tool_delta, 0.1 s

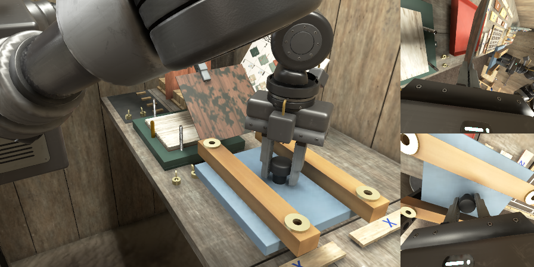R 125 297 425, 0 100 0, 88 0 -47, 33. L 15 289 844, 36 62 -70, 23 -78 -58, 2. Base. Camera 488, 0 47 88, 100 0 0

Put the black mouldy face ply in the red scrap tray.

R500499497500500500467 L514539549503500502498 B500500500
